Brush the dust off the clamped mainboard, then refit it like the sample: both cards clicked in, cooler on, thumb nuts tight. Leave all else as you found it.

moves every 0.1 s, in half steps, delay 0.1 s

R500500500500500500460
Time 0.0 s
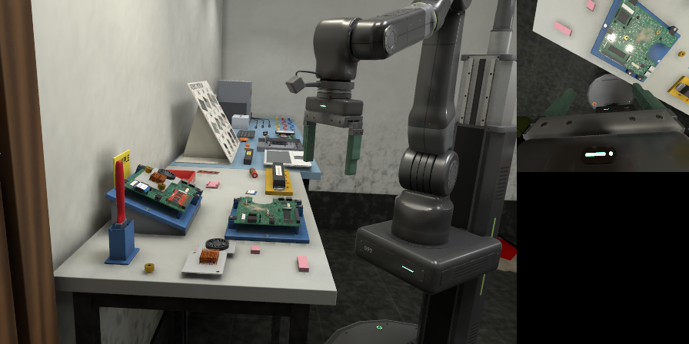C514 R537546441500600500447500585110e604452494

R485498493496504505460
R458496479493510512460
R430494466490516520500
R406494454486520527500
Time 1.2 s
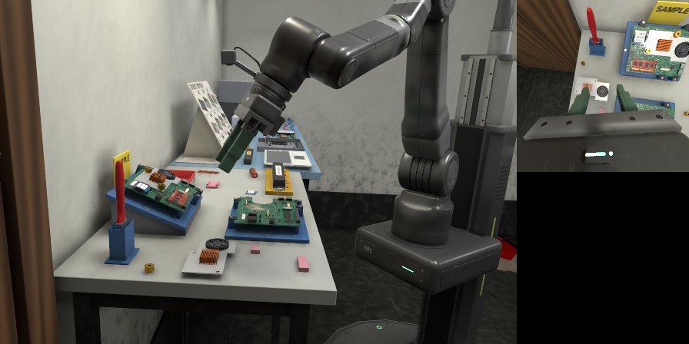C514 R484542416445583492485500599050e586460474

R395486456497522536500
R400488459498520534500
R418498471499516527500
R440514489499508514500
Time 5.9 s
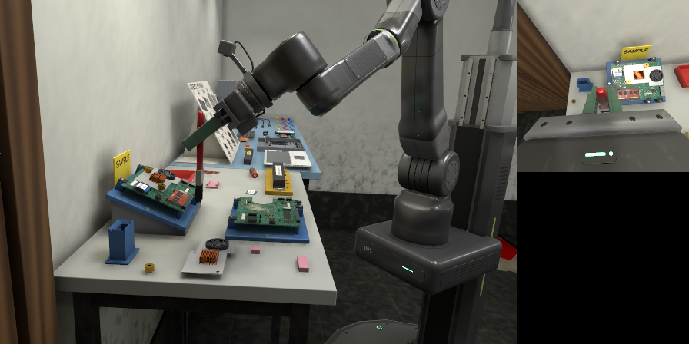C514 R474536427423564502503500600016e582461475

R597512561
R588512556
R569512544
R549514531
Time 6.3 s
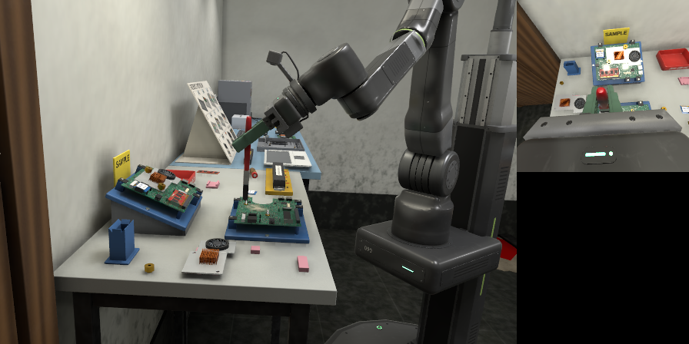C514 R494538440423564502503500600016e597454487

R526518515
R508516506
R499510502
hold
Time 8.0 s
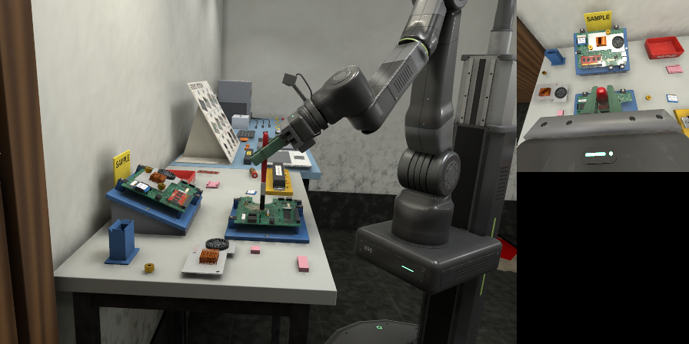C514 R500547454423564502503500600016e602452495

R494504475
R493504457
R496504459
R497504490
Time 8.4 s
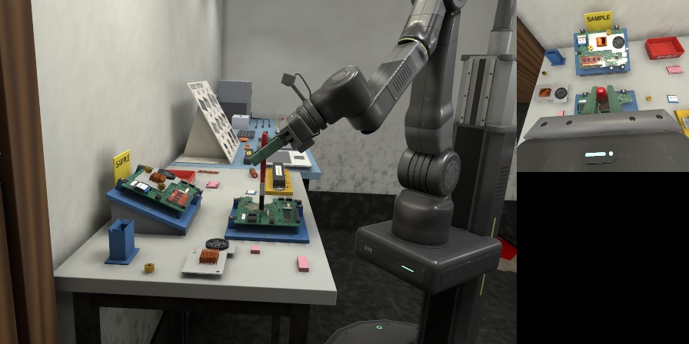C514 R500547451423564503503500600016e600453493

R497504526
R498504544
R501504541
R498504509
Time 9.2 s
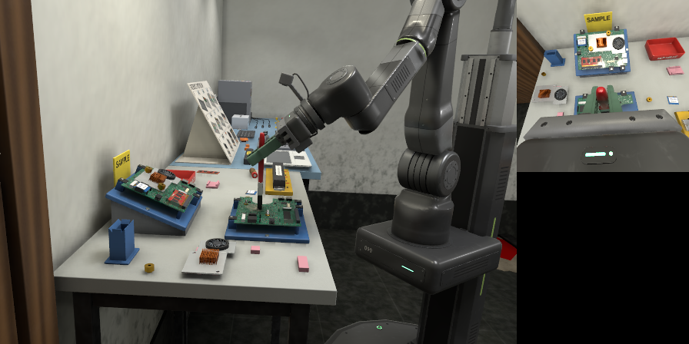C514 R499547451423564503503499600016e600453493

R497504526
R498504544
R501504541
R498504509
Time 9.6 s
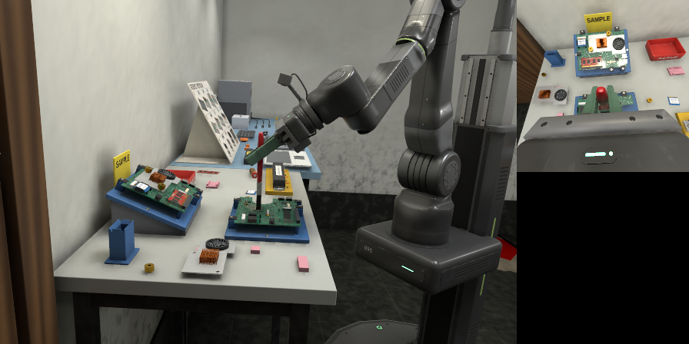C514 R498547454423564502503500600016e600453494

R496504476
R495504455
R496504459
R496504492
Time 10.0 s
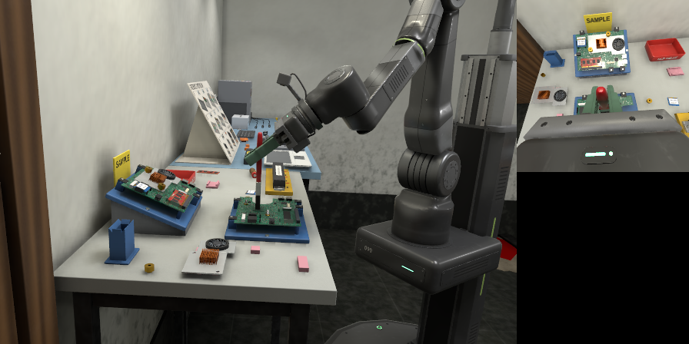C514 R497547451423564503503500600016e599453492

R497502526
R498502544
R500502538
R498502509
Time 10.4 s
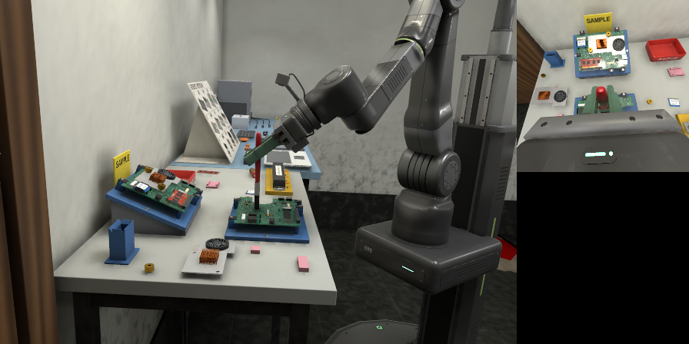C514 R497547454423564502503500600016e599453493

R496502476
R495502458
R496502459
R499502492
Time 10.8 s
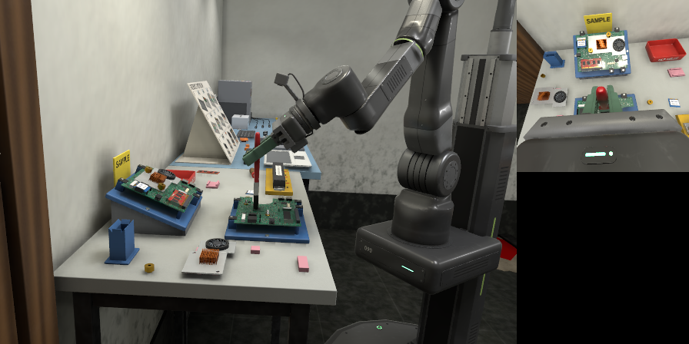C514 R496547451423564503503500600016e598453492

R500502526
R501502544
R502502540
R501502508
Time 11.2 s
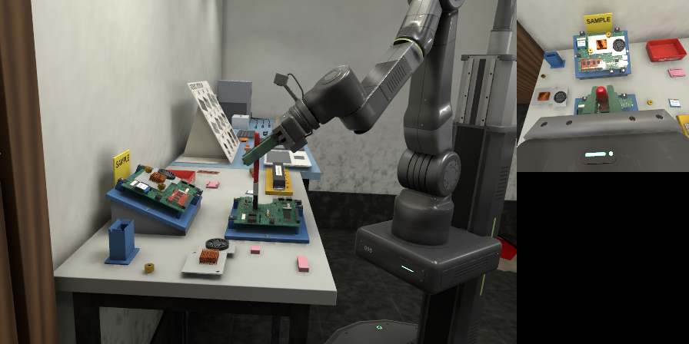C514 R496547454423564502503500600016e599453493

R499502476
R498502458
R498502458
R499502472
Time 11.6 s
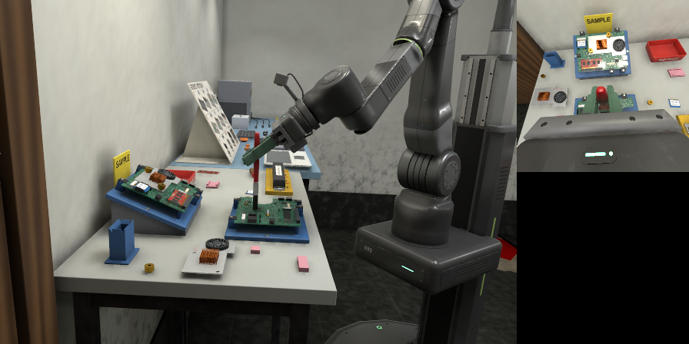C514 R496547451423564503503500600016e598453492

hold
hold
hold
R515502517
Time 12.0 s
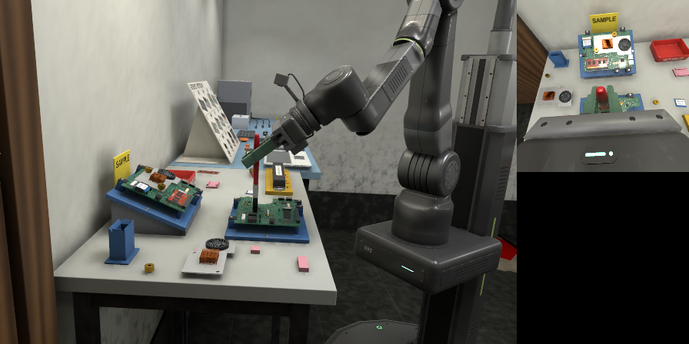C514 R496547448423564503503499600016e597454490

R526502535
R523502546
R509502540
R504502508
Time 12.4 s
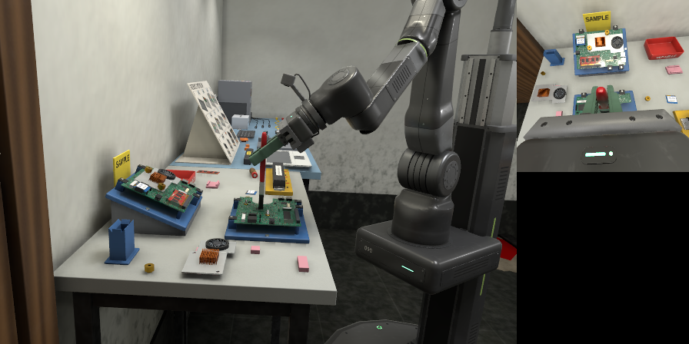C514 R500547455423564502503500600016e601453494

R501502476
R501502457
R501502460
R502502491
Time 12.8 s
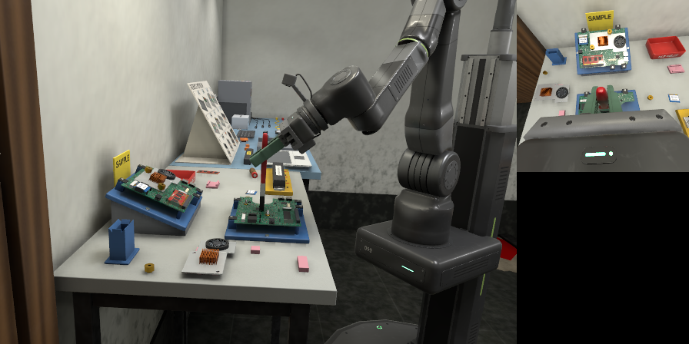C514 R500547450423564503503499600016e600453493

R500502526
R501502544
R502502540
R501502508
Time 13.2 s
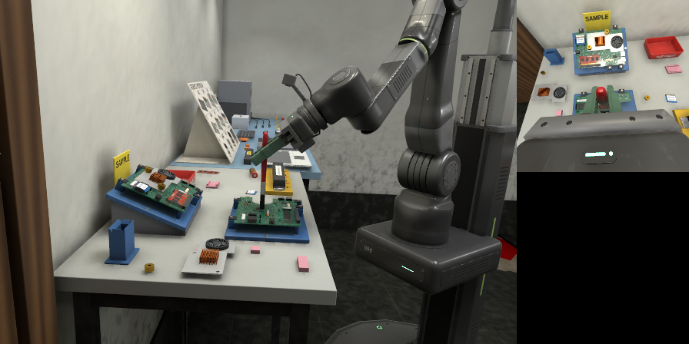C514 R500547455423564502503500600016e601453495

R499502476
R498502458
R498502458
R498502473
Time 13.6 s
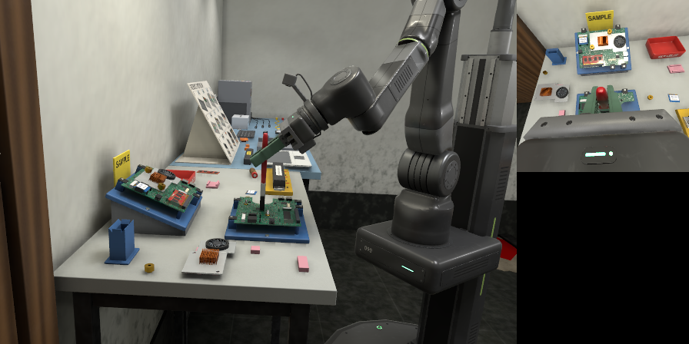C514 R500547450423564503503499600016e600453493

hold
hold
hold
R495474496
R486450489
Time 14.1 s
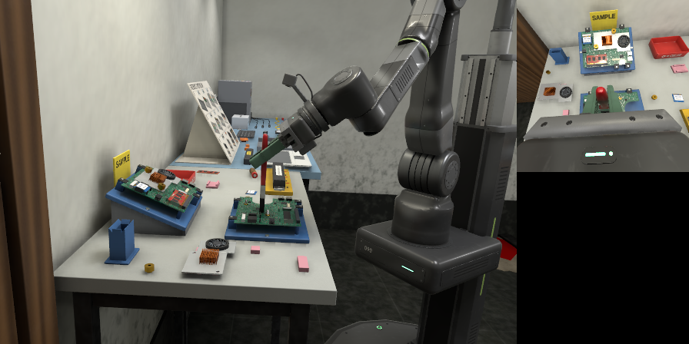C514 R500547448423564503503499600016e599453491

R456452468
R424472448
R405488436
R402490434
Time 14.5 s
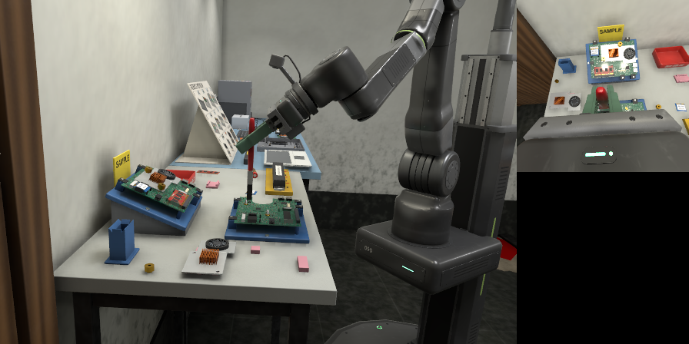C514 R491539441424564503503500600016e596454488

R404488435
R404488435
R404490435
R404490435
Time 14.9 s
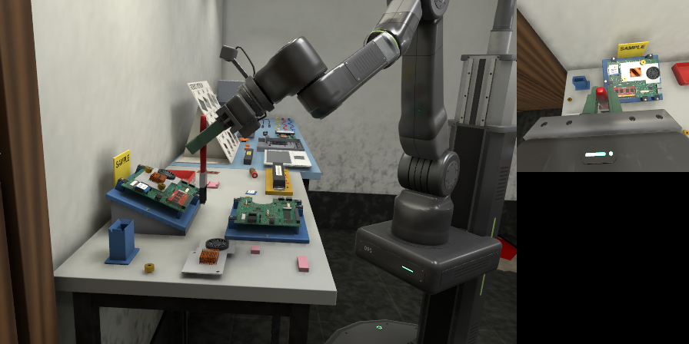C514 R469537426424565503503500600016e581461474

R407490437
R413490439
R427498450
R446510462
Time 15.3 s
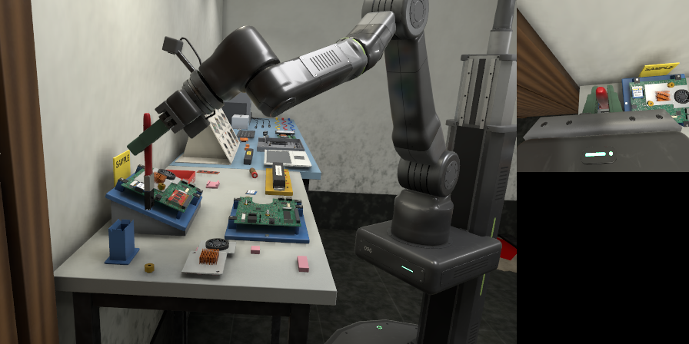C514 R449536412424565503503499600016e566473461

R470526479
R491542493
R499548502
R502550504
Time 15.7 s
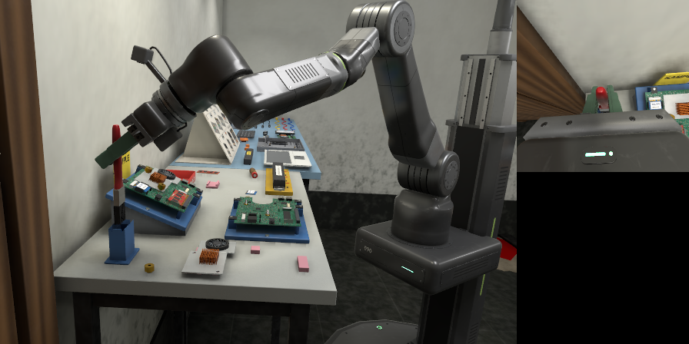C514 R441541406423564503503500600016e559481455

R502544501
R502538501
R502530501
R503520502
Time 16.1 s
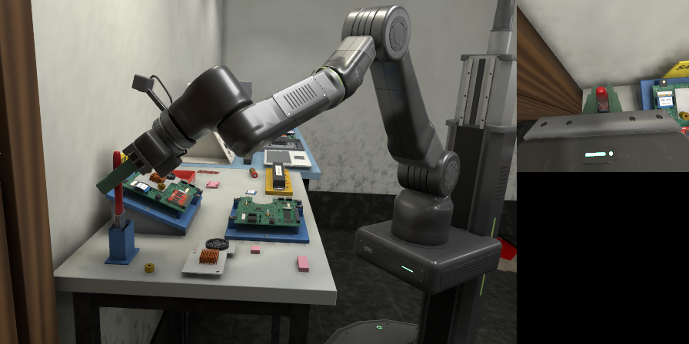C514 R441551407423564503503500600016e557483454

R502508501
R500500503
hold
hold
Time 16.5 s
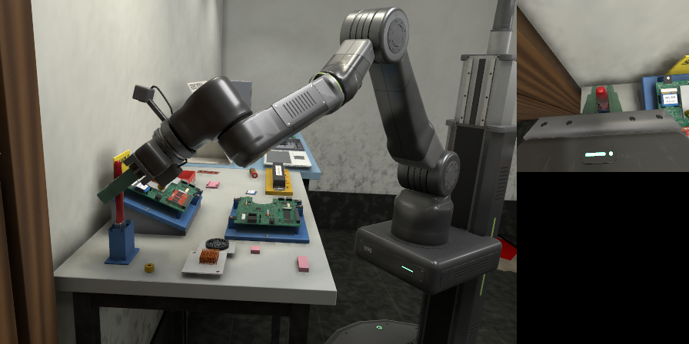C514 R441554407423564503503500600016e556484454

R502500501500500500529
hold
hold
hold
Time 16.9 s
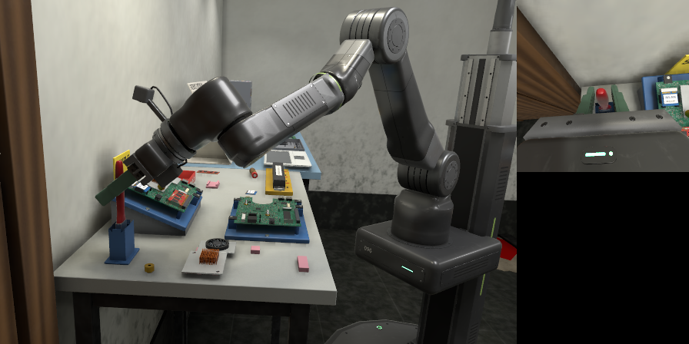C514 R441555407424564503503500600041e556484454

R502496501
hold
hold
hold
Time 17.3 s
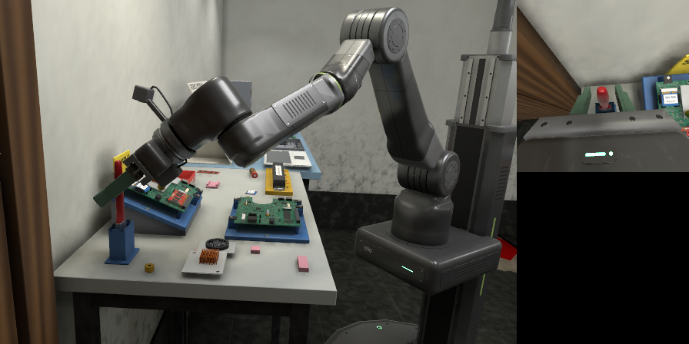C514 R441554407423564503503500600045e556484454

hold
hold
hold
hold
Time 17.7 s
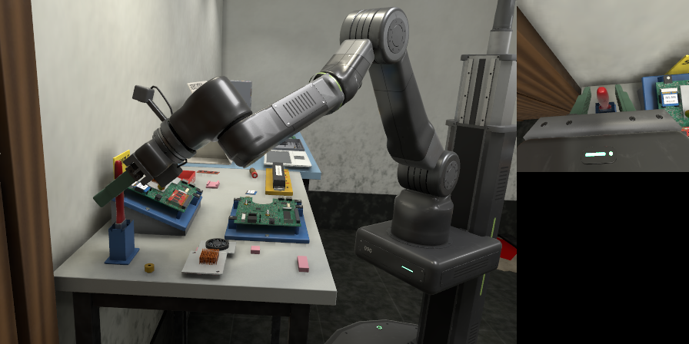C514 R441554407423564503503500600045e556484454

R524478501
R550458501
R569444509498500499500
R570448524499500494500
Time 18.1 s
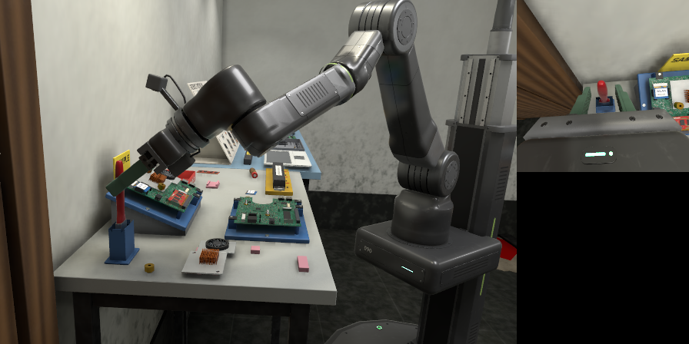C514 R448549407423564502503500600045e560480455

R553468562500502490500
R535494598500504484500
R519512619499504479500
R513518622499504479500
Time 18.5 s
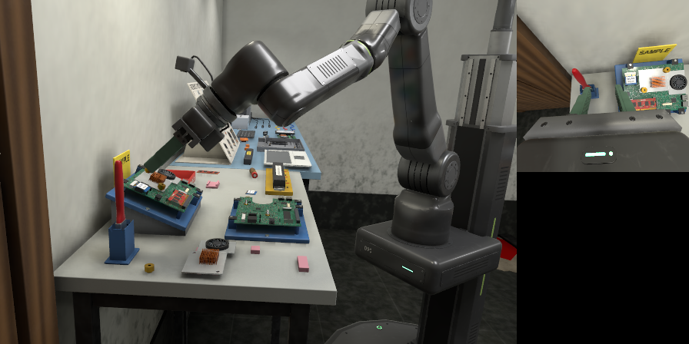C514 R458544422429571503505500600045e570469465

R509522621499504479500
R509522621499504479500
R511520623499504479500
R511520623498504480500
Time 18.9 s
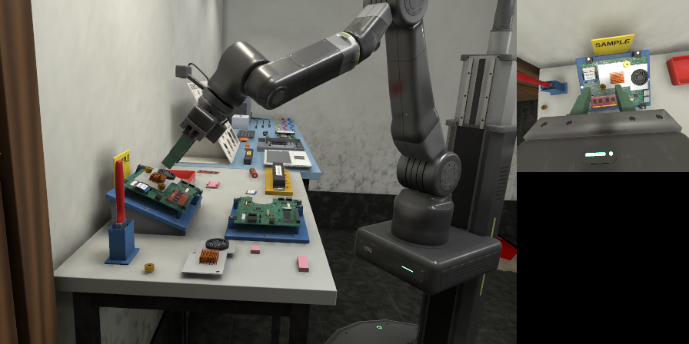C514 R460549449442581504507500600045e571464477

R509520621499504482500
R509520621500504480500
R509518621499504479500
R511518623498504480500
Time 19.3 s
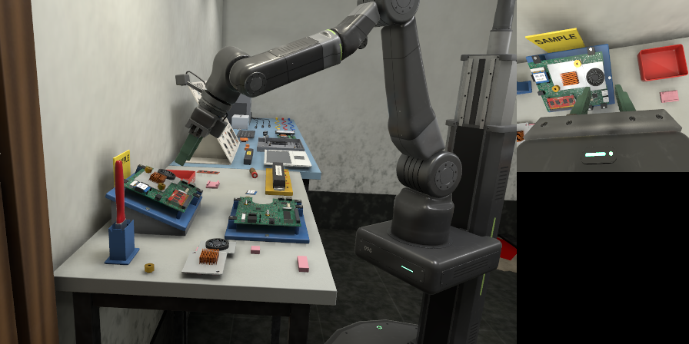C514 R461553475454589504510500600045e570462487

R511520623498504480500
R512520621499504479500
R510518620499502479500
R510518620498502480500
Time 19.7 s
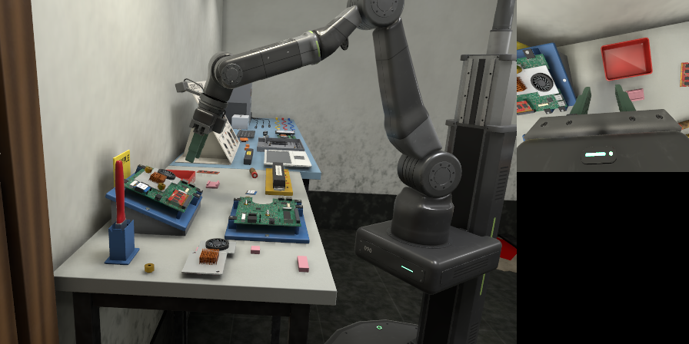C514 R463558502469595503512500599045e566463496

R512518621498504480500
R512518621499504479500
R510518620498504480500
R511518618498504480500
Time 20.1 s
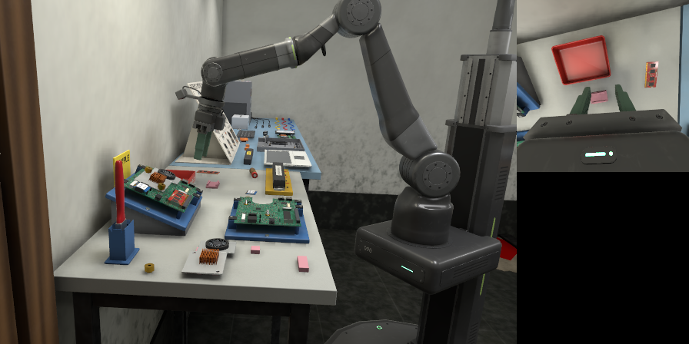C514 R464562529484599502514501599045e558467506

R513518617499504482500
R512518608499504482500
R508524580498502486500
R505532549499500492500
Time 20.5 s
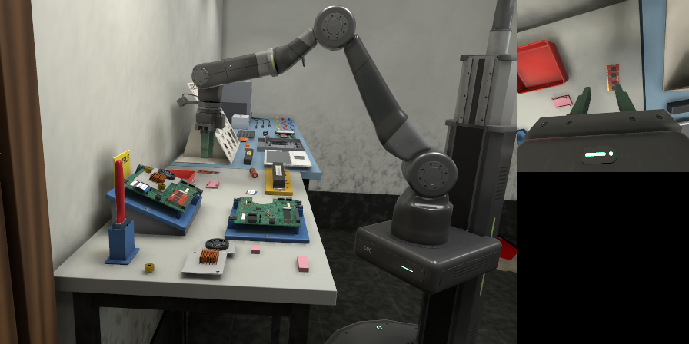C514 R466567553498600500517500599045e549474518

R504528521
R503518505
R503508500
hold
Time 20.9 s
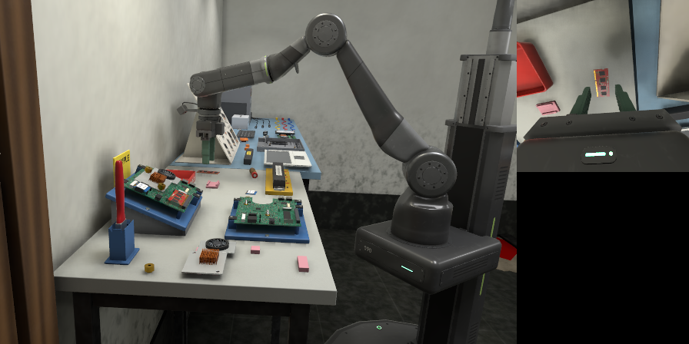C514 R466572557500600500517500599045e545478522

R501498498
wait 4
R502498497
hold
hold
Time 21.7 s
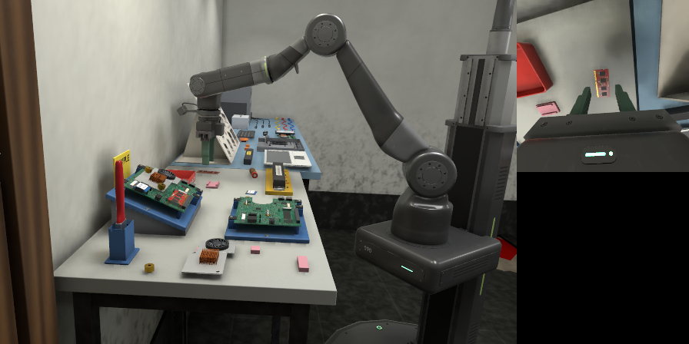C514 R466573557500600500517500599045e544478522

hold
R503512500
R502526497
R502530497
R503524500
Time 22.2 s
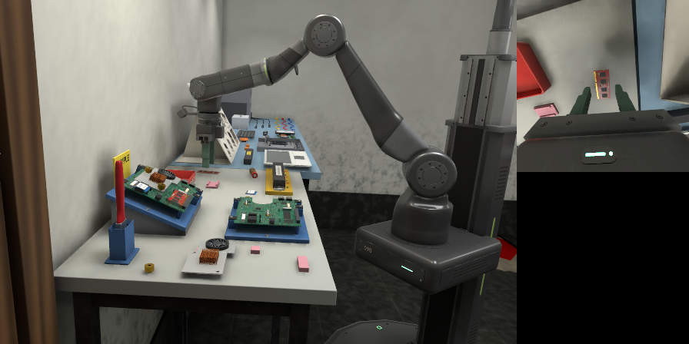C514 R466576557500600500517500599045e544479522

R503518500
R503512500
hold
hold
